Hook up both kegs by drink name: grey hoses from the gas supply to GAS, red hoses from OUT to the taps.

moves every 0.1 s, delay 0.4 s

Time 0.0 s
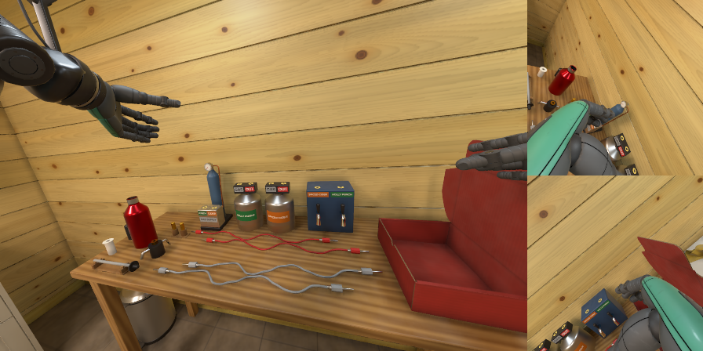C515 R574520312443529577581502559096t515488623i521606624m504606625r487607622l472604602e609572213 L444488356560523576579475445096t515512623i521394624m504394625r487393622l472396602e384534282 E529504

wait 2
Li501500500r500511501l500502501
Li502500500m501500500r500542494l502524507
Li502500500m502500500r502563467l506554496
Lr503551448l507561468
Ll505539455
Ll501511465
Ll500500486
Lr500499495l501500495
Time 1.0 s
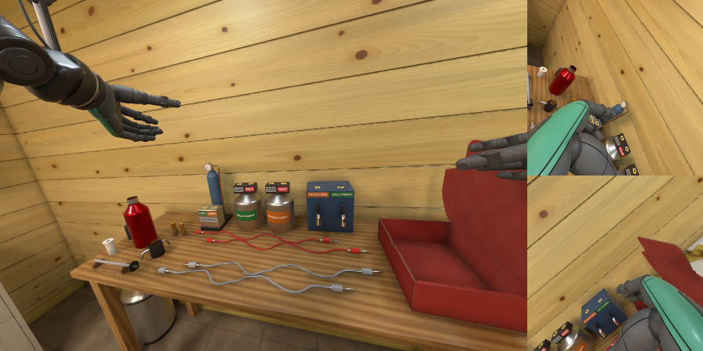C515 R574520312443529577581502559096t515488623i521606624m504606625r487607622l472604602e609572213 L444488356560523576579475445096t515512623i523395624m505394625r488450603l476438606e384534282 E529504

Ll501499496
Ri501500500r500489501l500498501 Lr500500498l501500498
Ri502500500m501500500r500458494l502476507 Lr500500499l500499499
Ri502500500m502500500r502437467l506446496 Ll500500499
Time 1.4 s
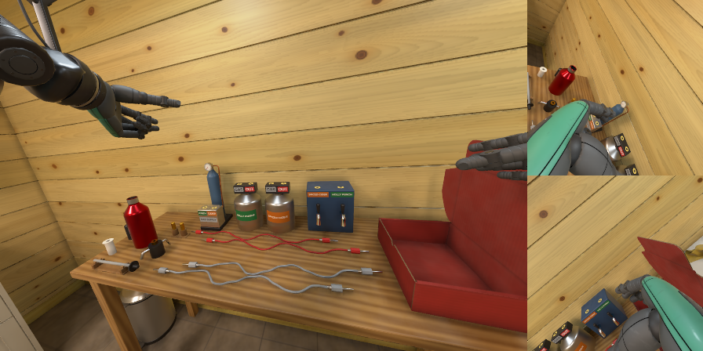C515 R574520312443529577581502559096t515488623i521606624m504606625r487607622l472604602e609572213 L444488356560523576579475445096t515512623i523394624m506394625r490461570l478462563e384534282 E529504

Rm502500500r503449447l507439468
Rr502477457l505461455
Rl501489465
Rr500500496l500501484
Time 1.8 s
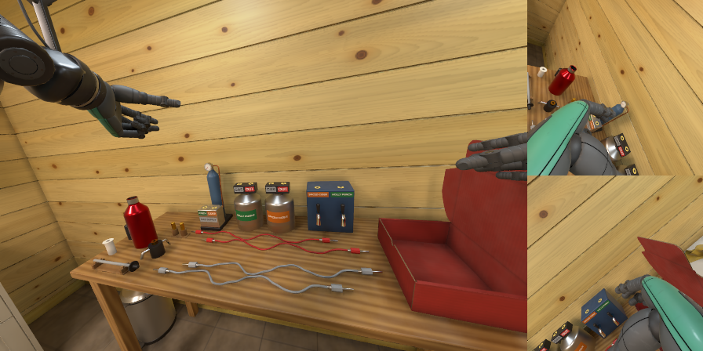C515 R574520312443529577581502559096t515488623i522605624m504606625r487590622l472598605e609572213 L444488356560523576579475445096t515512623i523394624m506394625r490460567l479462560e384534282 E529504

Rr500500498
R500496499r500501495l501501497e502493496 L499496499
R499488498r500501496e504481489 L499489498e498489496
R498479497501500500500r500500498e504468484 L498480496501500500500e497479493
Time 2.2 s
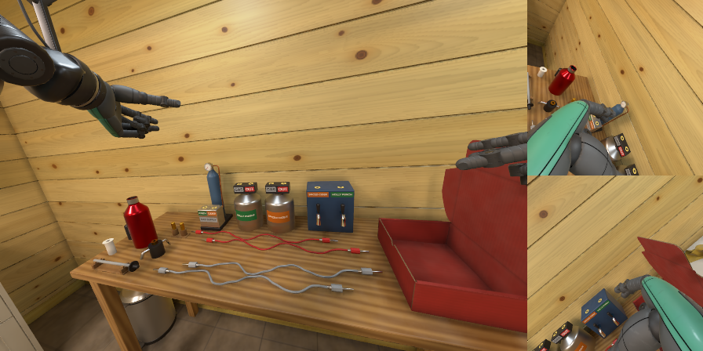C515 R574520312443529577581502559096t515488623i523606624m506606625r490540571l479538566e609572213 L444488356560523576579475445096t515512623i523394624m506394625r490460566l479461559e384534282 E529504

R498473497501500499500r500500499e503463484 L498474496e495470489
R499471498e501462488 L499471497e495463486
R500474499e499466490 L500474500e496465487
R501478501e499470490 L501477501e496469490
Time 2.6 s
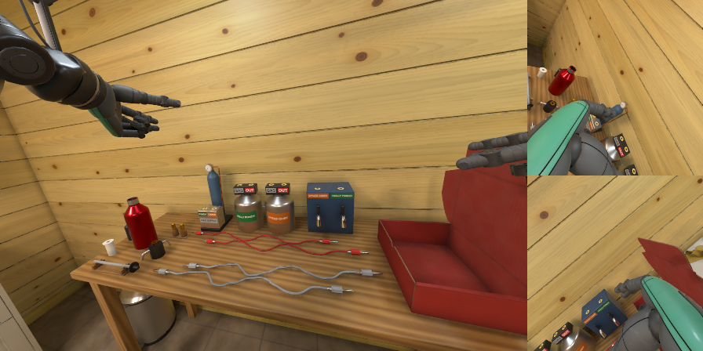C515 R574519313443529577581503559096t515488623i523606624m506606625r490540567l479539560e610570212 L445488356561523576579475445096t515512623i523394624m506394625r490460566l479461559e384534282 E529504

R501481501e498473491 L501480502e497472492
R501482501e498474492 L501481501e497474493
R501482501e498475493 L501482501e498474494
R501484501e498476493 L501484502e498476495
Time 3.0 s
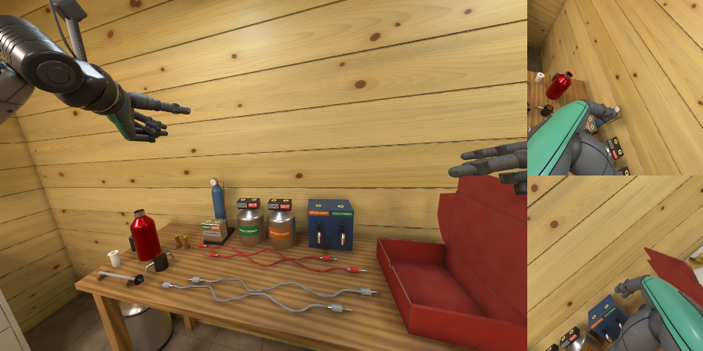C512 R578519318443528577581501559096t515488623i523606624m506606625r490540566l479540560e614564211 L448488362561523576579475444096t515512623i523394624m506394625r490460566l479461559e385530283 E529504

R501489501499500501500e498479491 L501489502499500500500e498483499
R501497502e499488493 L501496502
hold
hold
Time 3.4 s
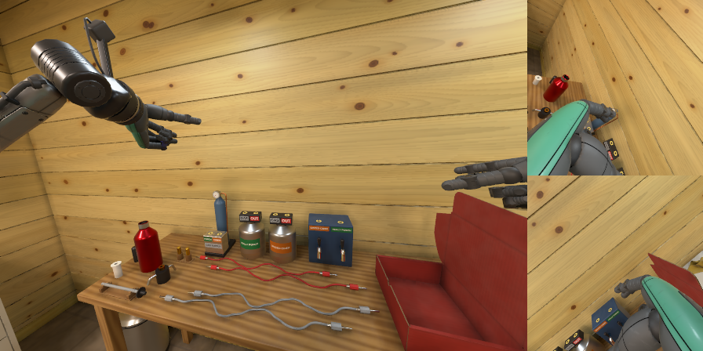C510 R580521322443528577581501559096t515488623i523606624m506606625r490540566l479540560e615565212 L451490366561523576579475444096t515512623i523394624m506394625r490460566l479461559e386530284 E529504

R500499500
hold
hold
B501505502
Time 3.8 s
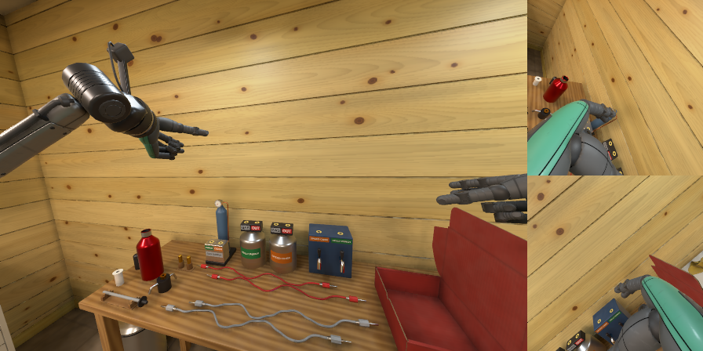C509 R582526325443529577581503559096t515488623i523606624m506606625r490540566l479540560e616566212 L453494369561524576579475444096t515512623i523394624m506394625r490460566l479461559e387532287 E529504

B503514504
B506524507
B508532510
B509540513
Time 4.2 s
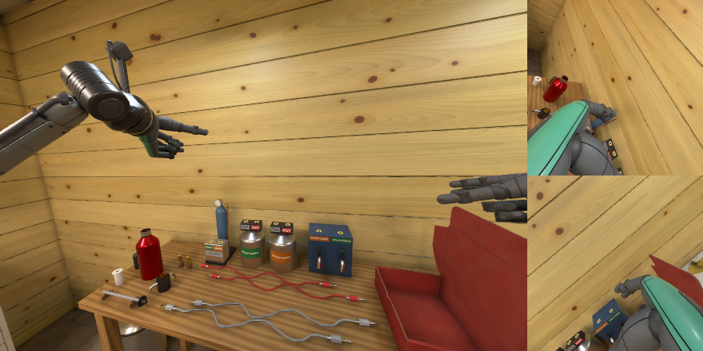C509 R582525324443529577581503559096t515488623i523606624m506606625r490540566l479540560e616566213 L452494369561523576579475444096t515512623i523394624m506394625r490460566l479461559e387532287 E529504

B510548514
B512555516
B513560518
B514564520
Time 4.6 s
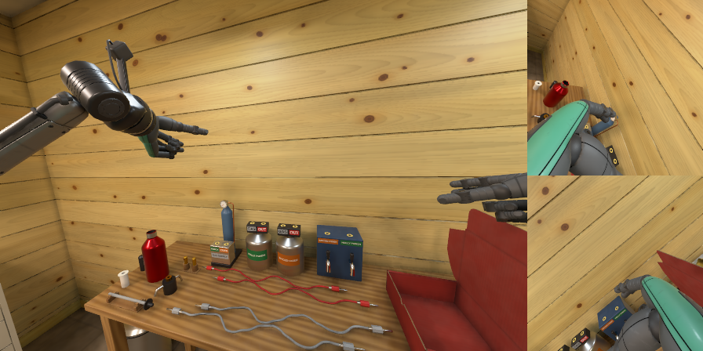C509 R582525324443528577581503559096t515488623i523606624m506606625r490540566l479540560e614566215 L452494369561523576579475444096t515512623i523394624m506394625r490460566l479461559e384532288 E529504

L498501502 B515567521
B515569521
B515569521
B515568521
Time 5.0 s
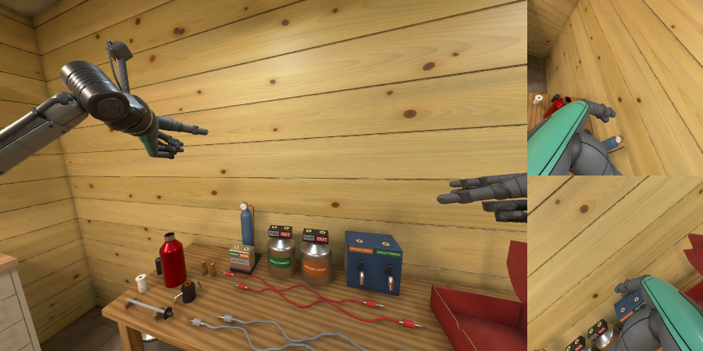C509 R582525324443528577581503559096t515488623i523606624m506606625r490540566l479540560e613566216 L452494369561523576579475444096t515512623i523394624m506394625r490460566l479461559e384532288 E529504

B515566520
B514563519
B513559518
B511553516
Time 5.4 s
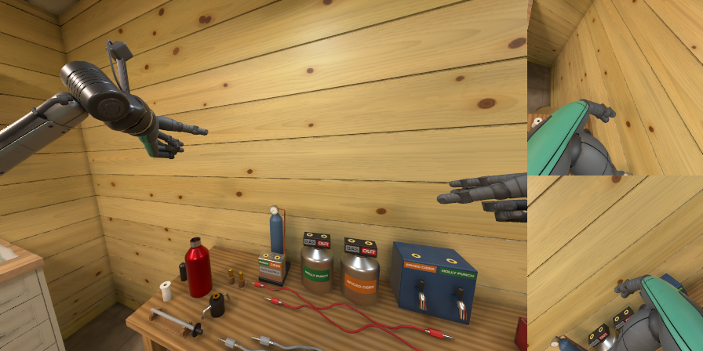C509 R582525324443529577581503559096t515488623i523606624m506606625r490540566l479540560e616566212 L452494369561524576579475444096t515512623i523394624m506394625r490460566l479461559e387532286 E529504

B510546514
B509538512
B507530510
B505521506
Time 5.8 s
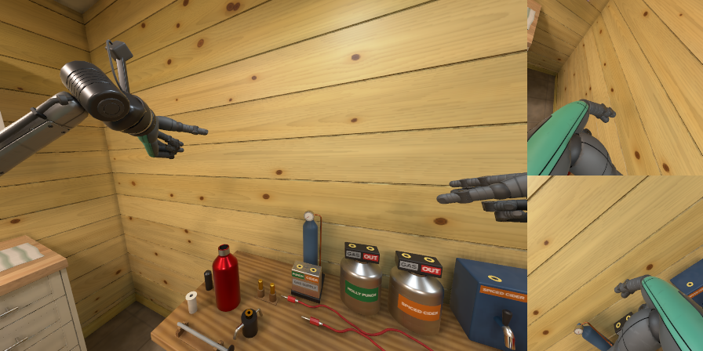C509 R582525324443529577581503559096t515488623i523606624m506606625r490540566l479540560e614566214 L452494369561524576579475444096t515512623i523394624m506394625r490460566l479461559e385532287 E529504

B503512503
hold
hold
hold
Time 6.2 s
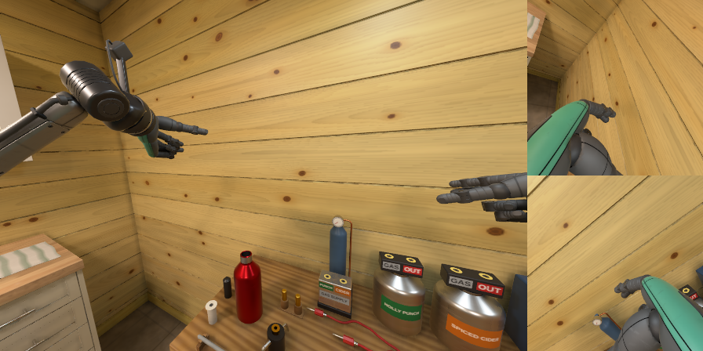C509 R582525324443529577581503559096t515488623i523606624m506606625r490540566l479540560e616566212 L452494369561523575579474444096t515512623i523394624m506394625r490460566l479461559e387532286 E529504

hold
hold
hold
hold
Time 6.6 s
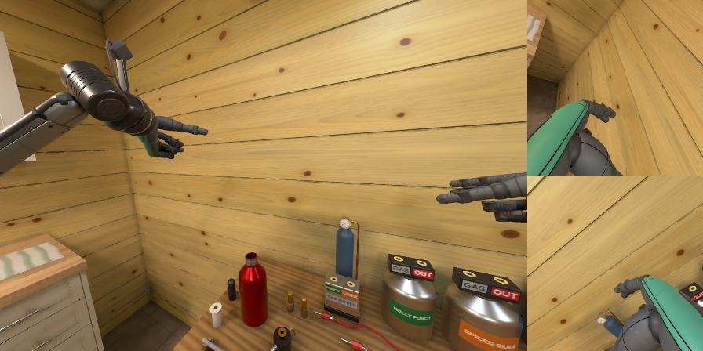C509 R582525324443529577581503559096t515488623i523606624m506606625r490540566l479540560e616566212 L452494369561523576579475444096t515512623i523394624m506394625r490460566l479461559e387532286 E529504

hold
hold
hold
E499501
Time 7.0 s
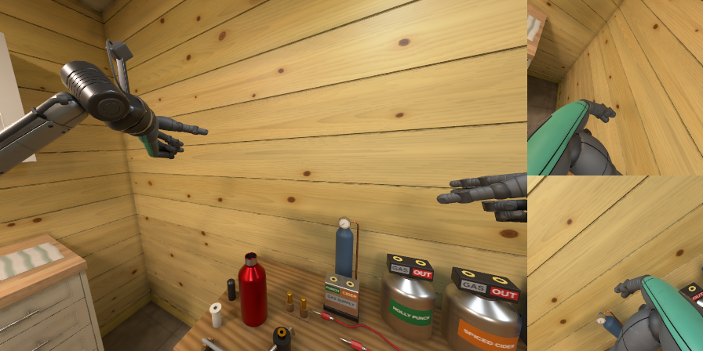C509 R582525324443529577581503559096t515488623i523606624m506606625r490540566l479540560e616566212 L452494369561523576579475444096t515512623i523394624m506394625r490460566l479461559e387532286 E529504

E486517
E461545
E432579
E411603
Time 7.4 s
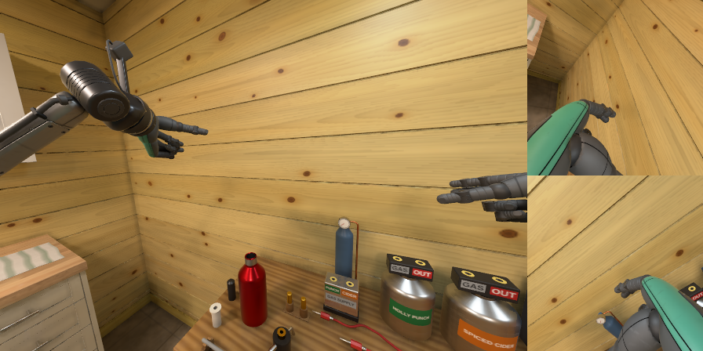C509 R582525324443529577581503559096t515488623i523606624m506606625r490540566l479540560e616566212 L452494369561523576579475444096t515512623i523394624m506394625r490460566l479461559e387532286 E529504

E407608
E421592
E449560
hold
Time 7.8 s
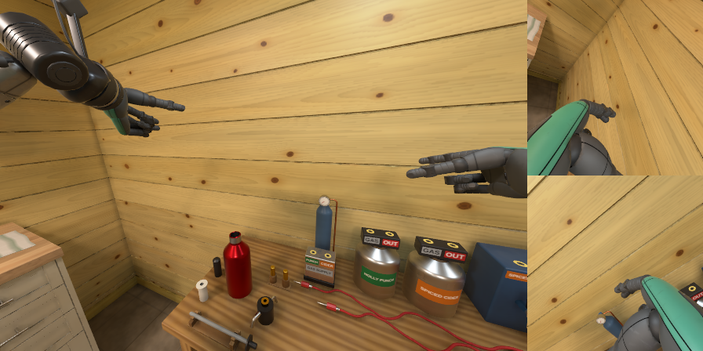C521 R564520337431529566570503572096t515488623i523606624m506606625r490540566l479540560e617561232 L429489359547523585587475458096t515512623i523394624m506394625r490460566l479461559e379527266 E519516

hold
hold
hold
hold
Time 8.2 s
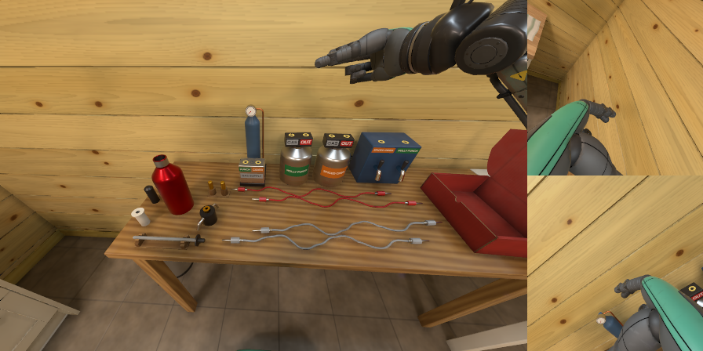C542 R529513353414529543546503589096t515488623i523606624m506606625r490540566l479540560e610553269 L393481334520523595596475486096t515512623i523394624m506394625r490460566l479461559e373519231 E502536

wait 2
L499501500
L498504501499500499500
L496510502499500497500
L495515504498500495500e498510504
L495520506497500493500e497514504
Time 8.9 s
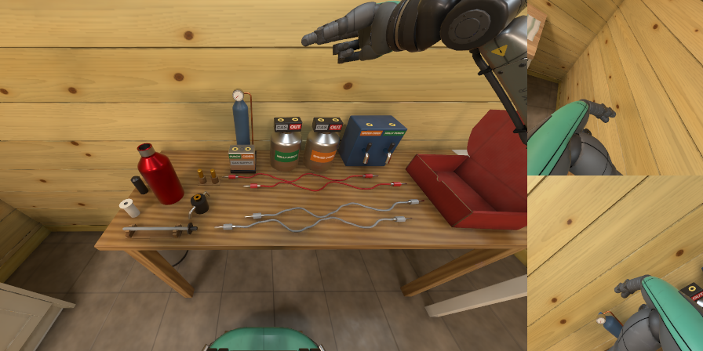C544 R524512354413529540542503590096t515488623i523606624m506606625r490540566l479540560e609552273 L390480331517523596596475489096t515512623i523394624m506394625r490460566l479461559e373519227 E500538

L496524508496501493500e497517507
L500530512495502492500e497521512
L506532515495504491500
Re500501500 L514535518494505491500e500523520
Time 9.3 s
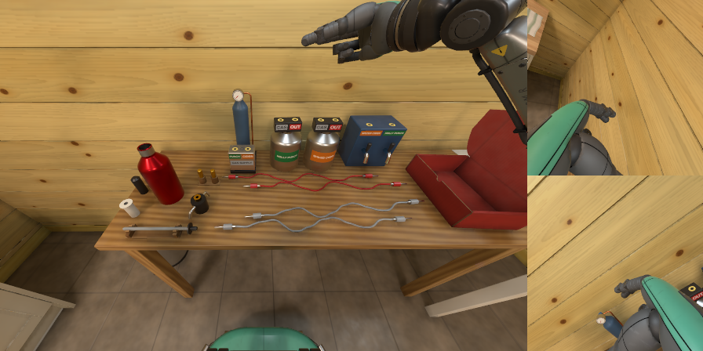C544 R524512354413529540542503591096t515488623i523606624m506606625r490540566l479540560e609552273 L388485332518525595595470490096t515512623i523394624m506394625r490460566l479461559e372523229 E500538

L523536520493507492500e502523527
L535533522493509493500e504521530
L545533524492511495500e508519537
L556527523493513497500e511514540
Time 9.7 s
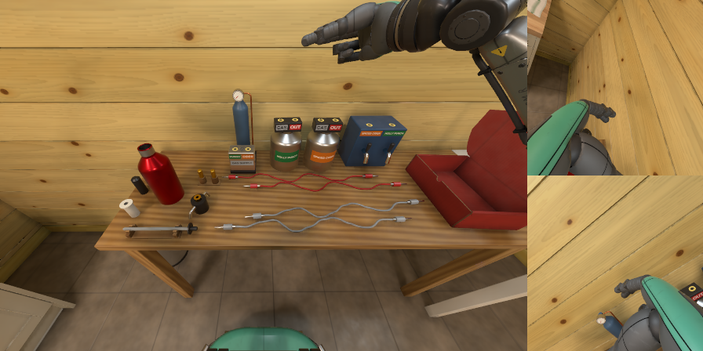C544 R524512354413529540542503590096t515488623i523606624m506606625r490540566l479540560e609552273 L389498337525528592590457489096t515512623i523394624m506394625r490460566l479461559e371532236 E500538

L566523521493514500500e514507542
L574519517493515503500e518500544
L579515511494516506500e522494545
L582512504495516510500e525486543
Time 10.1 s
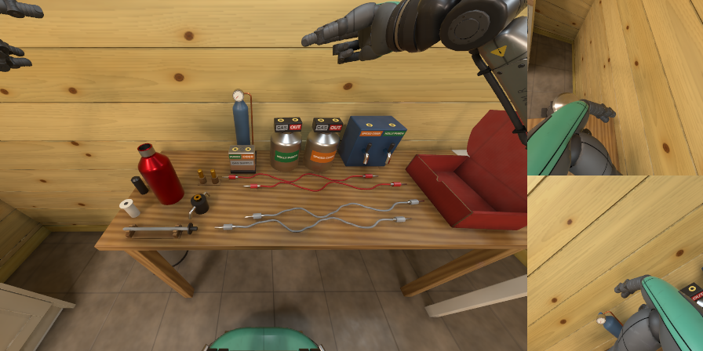C544 R524512354413529540543503590096t515488623i523606624m506606625r490540566l479540560e609552273 L405513346540535585583447482096t515512623i523394624m506394625r490460566l479461559e374540250 E500538

L581509498496516513500e527480540
L577508493497515516500e529474536
L570510489498513518500e531471532
L562509486500511520500e531467526
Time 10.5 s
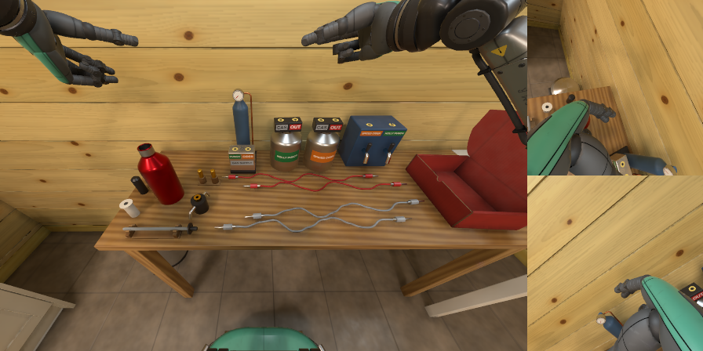C544 R524512354413529540543503590096t515488623i523606624m506606625r490540566l479540560e609552273 L433521352554543572581448471096t515512623i523394624m506394625r490460566l479461559e381539264 E500538

L553510485502509521500e531464520
L543510485503507521500e531464514
L534509486504505521500e529466510
L525510489504504521500e529468506
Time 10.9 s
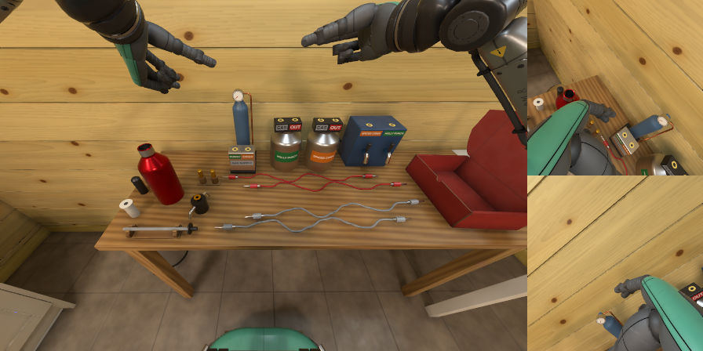C544 R524512354413529540543503590096t515488623i523606624m506606625r490540566l479540560e609552273 L466525349556559558583465456096t515512623i523394624m506394625r490460566l479461559e393529280 E500538

L518506491505503519500e525468501
L511507492505501517500e522473499
L507504494505500515500e519477498
L504503497504500512500e516481497
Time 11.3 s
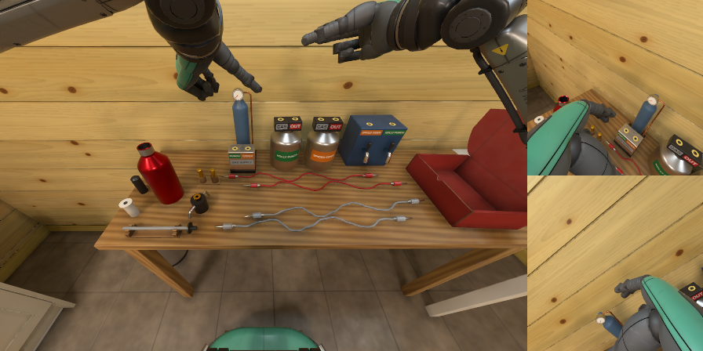C544 R524512354413529540543503590096t515488623i523606624m506606625r490540566l479540560e609552273 L486530342539573556584497446096t515512623i523394624m506394625r490460566l479461559e409510287 E500538

L502503498503499509500e511486497
L501501499502499506500
L500500499501500504500
hold
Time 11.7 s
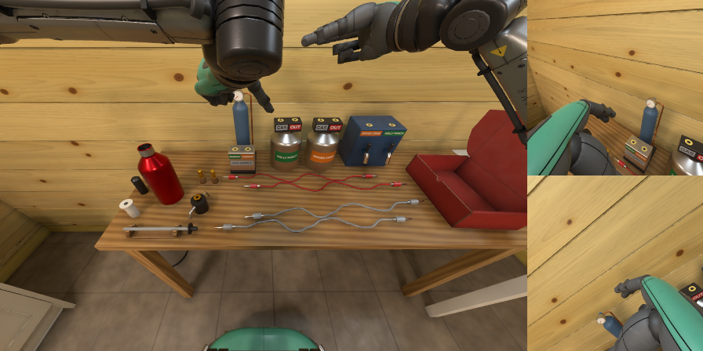C544 R524512354413529540542503591096t515488623i523606624m506606625r490540566l479540560e609552273 L490533340522576561581521445096t515512623i523394624m506394625r490460566l479461559e418501287 E500538

L500500500500500500500
hold
hold
hold
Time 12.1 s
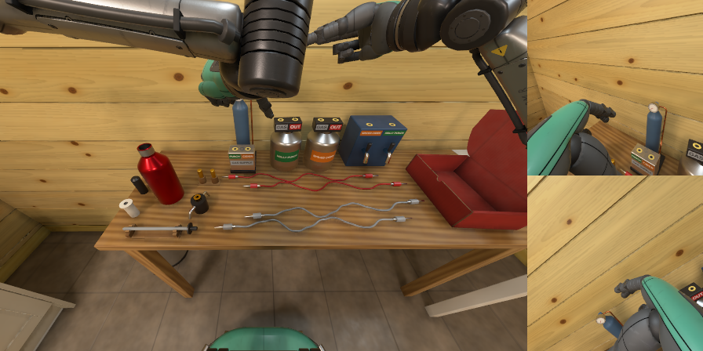C544 R524512354413529540542503590096t515488623i523606624m506606625r490540566l479540560e609552273 L490533340515576563579529446096t515512623i523394624m506394625r490460566l479461559e420498286 E500538

R498499499500499502500
R494498496499497505500
R489497493497494509500
R486495490496491514500e499506498
R483492487495488519500e500508497
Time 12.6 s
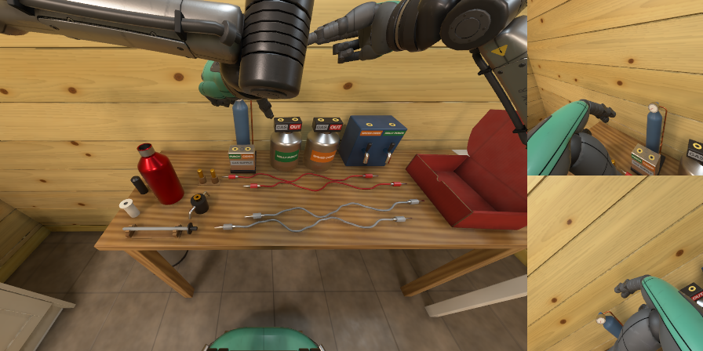C544 R524511354412528540542503591096t515488623i523606624m506606625r490540566l479540560e609553273 L490533340515576563579529446096t515512623i523394624m506394625r490460566l479461559e420498286 E500538

R482488483493486524500e499511497
R483483480491484529500e497514497
R488477478489483534500e497516495
R496472478486482539500e497518494
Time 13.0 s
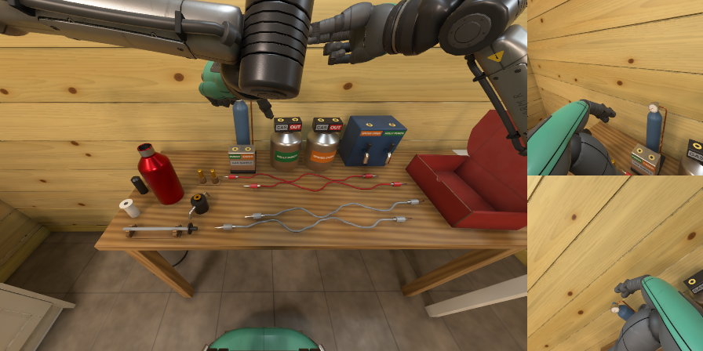C544 R519510351406515530532513594096t515488623i523606624m506606625r490540566l479540560e608555273 L490534340515576563579529446096t515512623i523394624m506394625r490460566l479461559e420499286 E500538

R506468480484481544500e496520493
R518465485482481548500e495522491
R533465492479482552500e494523489
R548470500477482555500e494524488
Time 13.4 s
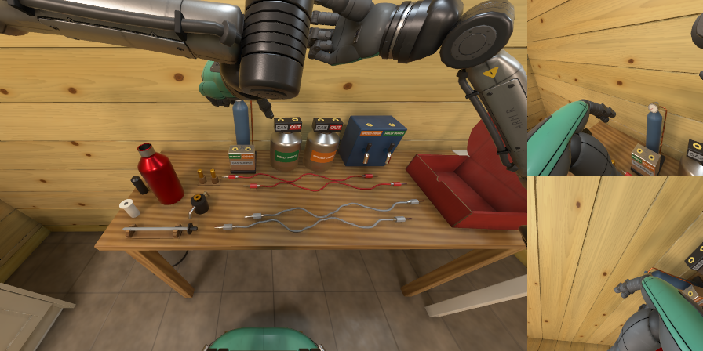C544 R513500341404474508499534594096t515488623i523606624m506606625r490540566l479540560e607560271 L490534340515576563579529446096t515512623i523394624m506394625r490460566l479461559e420498286 E500538

R563480510475483558500e494525486
R575494520473485560500
R584512528471487562500
R587534533470489563500e491525480
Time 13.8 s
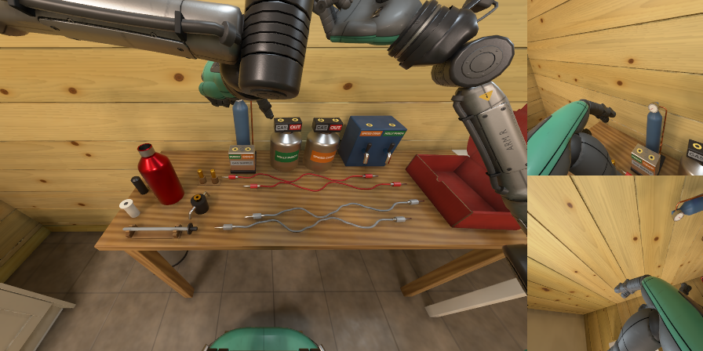C544 R524483336444417503447538576096t515488623i523606624m506606625r490540566l479540560e605568268 L490534340515576563579529446096t515512623i523394624m506394625r490460566l479461559e420499286 E500538

R585556534469492564500e491525478
R578577531468494563500e491523477
R567594524467497561500
R556604515467500558500
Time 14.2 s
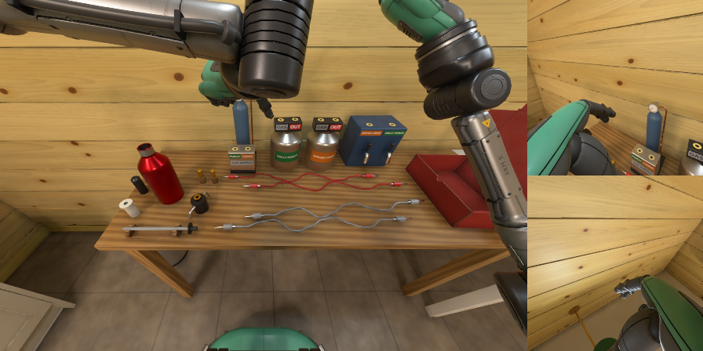C544 R564485348531415542414493550096t515488623i523606624m506606625r490540566l479540560e603580258 L490533340515576563579529446096t515512623i523394624m506394625r490460566l479461559e420498286 E500538

R546606504467503551500e499511475
R539602493467505542500e507503474
R533593483467507534500e511498476
R526583476469507530500e511495478
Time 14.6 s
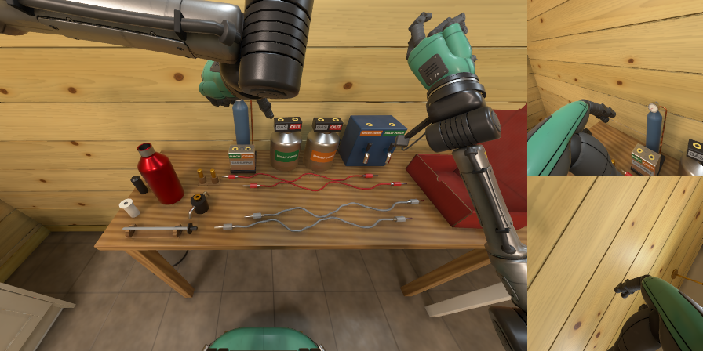C544 R593519359571482568433452557096t515488623i523606624m506606625r490540566l479540560e601587251 L490533340515576563579529446096t515512623i523394624m506394625r490460566l479461559e420499286 E500538

R518573471472507527500e511493480
R512562469474506525500e510492483
R509551470477506522500e510492487
R507540473481506519500e510491490
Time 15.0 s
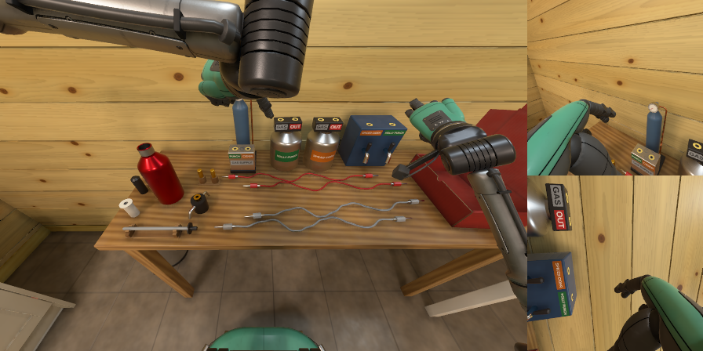C544 R609568353563560550471459586096t515488623i523606624m506606625r490540566l479540560e603589237 L490533340515576563579529446096t515512623i523394624m506394625r490460566l479461559e420498286 E500538

R505533476484505516500e509492492
R503524480486504514500e508492494
R502518483489504511500e506493496
R501511488492503507500e504495497
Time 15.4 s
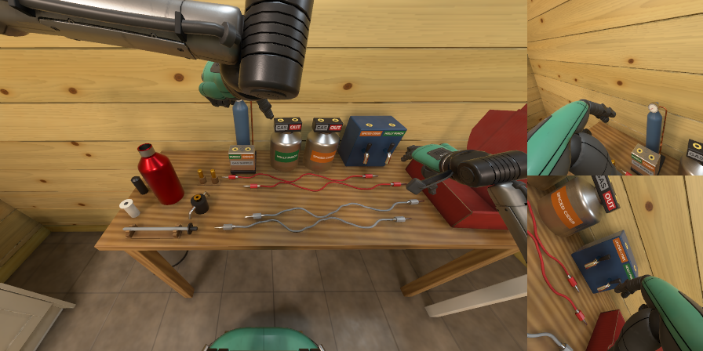C544 R613592340541589520489483598096t515488623i523606624m506606625r490540566l479540560e607586230 L490534340515576563579529446096t515512623i523394624m506394625r490460566l479461559e420499286 E500538

R501507492495502505500e503497498
R501503496
R500501499
hold
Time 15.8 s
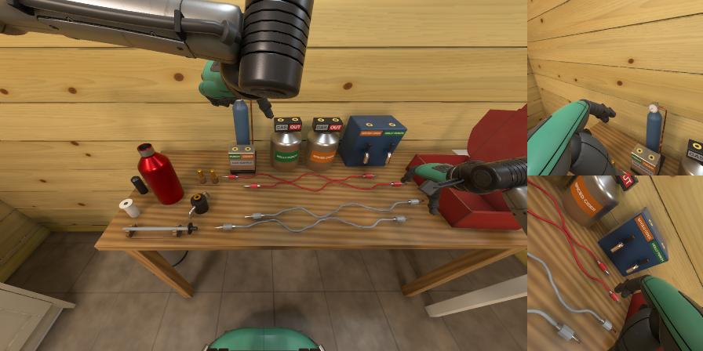C544 R613601332526596503495498600096t515488623i523606624m506606625r490540566l479540560e610584228 L490534340515576563579529446096t515512623i523394624m506394625r490460566l479461559e420499286 E500538

hold
Ri500498501 L499500500i500502501
R500500500t500506501i500491501m500494500 L498505505499501501500t500494501i500509501m500506500
R500501500t500511501i500486501m500488500 L497512512t500489501i500514501m500512500
R500502500t500511501i501488500m500488500 L494522521498503502500t500489501i501512500m500512500e496508503
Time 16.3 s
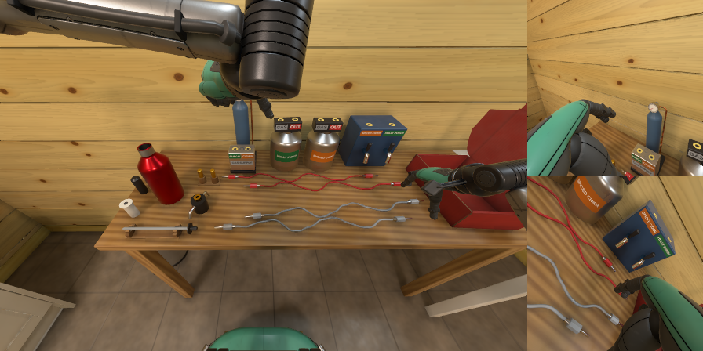C544 R613602331524597501496500600096t515488623i523606624m506606625r490540566l479540560e610583227 L490533340515576563579529446096t515512623i523394624m506394625r490460566l479461559e420498286 E500538

R500503500t500512500i501490500m500488500 L492530528496504503500t500488500i501510500m500512500
R500504500t500512500i500489500m500488500 L490535531495505504500t500487500i500511500m500512500
R499505500t500512500i500488500m500488500 L489539532495506505500t500488500i500512500m500512500
R499505500t500512500i500495500m500489500 L489542529494507506500t500493500i500505500e495516505
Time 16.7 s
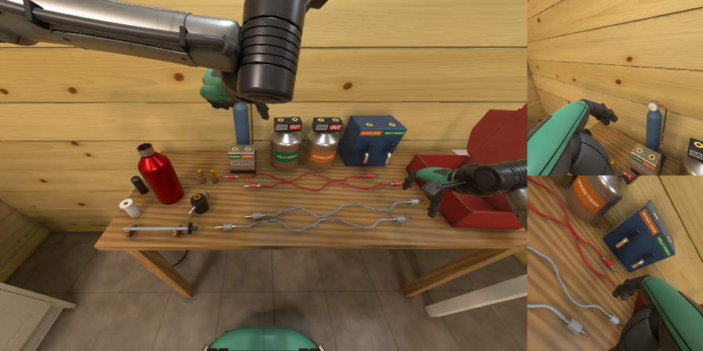C544 R613603331524597501496500600081t515498624i523592626m506596625r490540566l479540560e610583227 L489539345515577561577529444081t515502624i523408626m506404625r490460566l479461559e419501287 E500538

R500506500t501517499i499494500m500493499r500500499l500500499 L488544525493508507500t501483499i499506500m500507499r500500499l500500499e495515504
R500507499t500499500i500498500m500499500r501500500l500499500 L488545518491509508500t500499500i500502500m500502500r499500500l500499500e494514503
R500507499t499500500i500498500m500498500r500500501 L488545510490510509500t500498500i500502500m500503500r499500500
R500508500r500500501 L488543501490511510500t501481496i499511498m500512498r500500499l500500499
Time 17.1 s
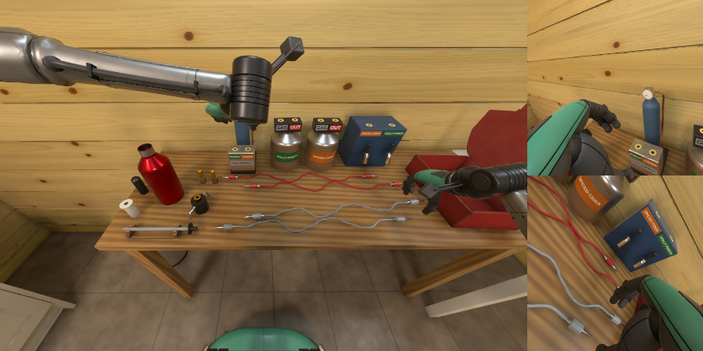C544 R613605331524597501496500600054t515512624i524580626m506581625r490540566l479540560e610584227 L484556357514583554570530435055t515489624i524420626m506418625r490460566l479461559e416508290 E500538

R500508500t500501500m500498500 L489540492490511510500t500499500i500500499m500502500r501500500l500501500
R500508500 L491536484490511510500t500504500i500498500e491507498
R500508500 L492533479490511510500i501494501r500500501l500500501e494504498
R500508500 L492530474489511510500e494501497
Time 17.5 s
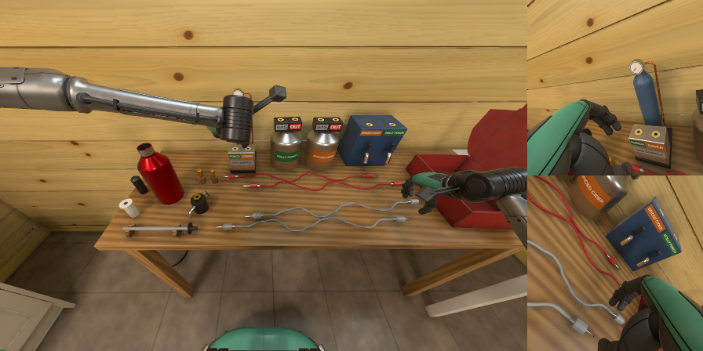C544 R613607331524597501496500600048t515516624i524577626m506578625r490540566l479539560e609585226 L480572362510590542558529424046t515484624i524423626m506422625r490460566l479461559e415512291 E500538

R500508499 L492529471489511510500
R500506499 L493528470490511510500
R500506500 L493529469490511510500
R500505500 L494529469489511510500e499503500
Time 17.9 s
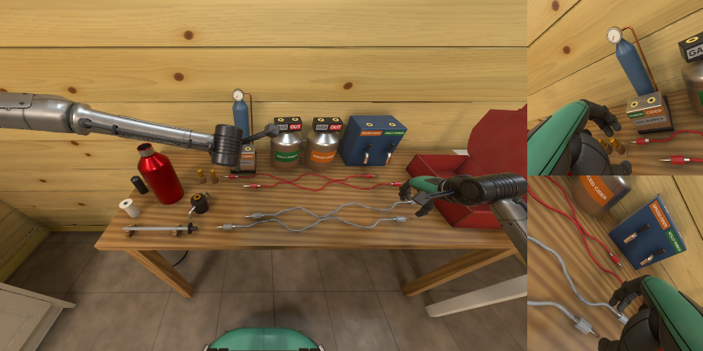C544 R613611331524597501496500600046t515516624i524577626m506577625r490540567l479539560e608586225 L475590352501597525538523410045t515483624i524423625m506423625r490460566l478461560e411516290 E500538

R500504500 L494530469489511510500e503502502
R500503500 L496529471490510510500
R500502500 L497528473491509509500e504512505
R500502500 L499523479493507507500e498519504
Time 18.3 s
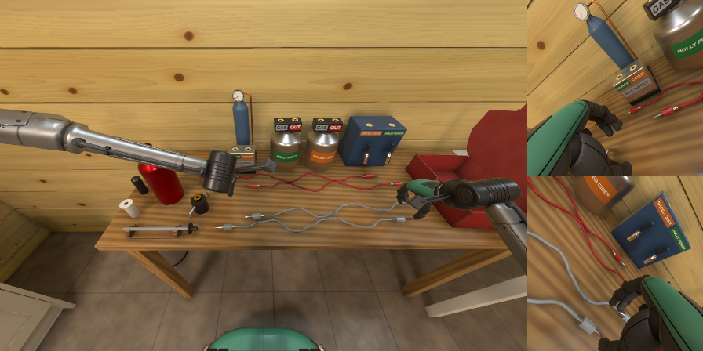C544 R613614331524597501496500600046t515516624i524577626m506577625r490540567l479539560e607586225 L472601340491599513522515404046t515483624i524423625m506423625r490460566l478461560e409518290 E500538

R500501500 L500516485495504504500
L500508493497502502500
hold
hold
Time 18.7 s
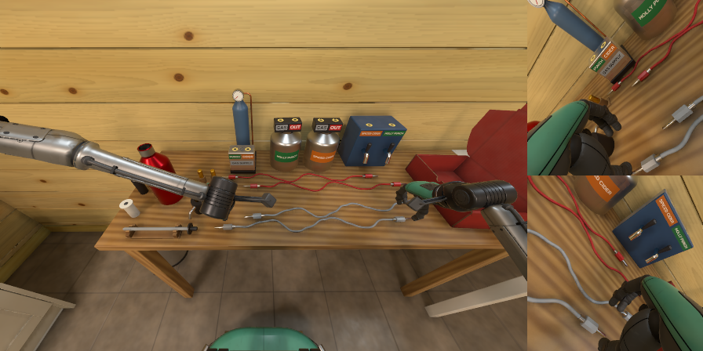C544 R613615331524597501496500600046t515516624i524577626m506577625r490540567l479539560e607587224 L470613328478598501507503400046t515484624i524423625m506423625r490460566l478461560e410520291 E500538

hold
L501499500e496509499
Le487524496
L501500500500500499500e483535493
L500500500e484539491
